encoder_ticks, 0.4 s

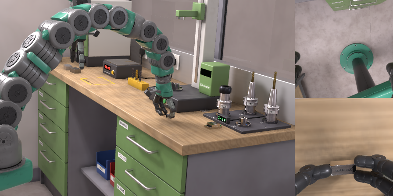R joints 15 14 -2 17 4 20 -84, 728 -361 924, 19 -2 -98, 34 94 4, 29, tips 0 -25 129, 12 22 131, -12 21 131. L joints -29 8 0 15 1 32 88, 530 -54 1114, 0 0 -100, -52 -85 0, 126, tips 0 75 145, 12 -74 147, -12 -74 147. Camera -766 -1522 1460, 74 63 -24, 66 -75 5
2217,2206,2029,2241,2095,2274,1096,29,0,-25,129,12,22,131,-12,21,131,1722,2138,2044,2222,2055,2409,3044,126,0,75,145,12,-74,147,-12,-74,147

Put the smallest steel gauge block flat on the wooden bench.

2206,2209,2026,2248,2100,2264,1106,14,0,-21,127,12,17,129,-12,17,129,1722,2138,2044,2223,2055,2408,3044,126,0,75,145,12,-74,147,-12,-74,147
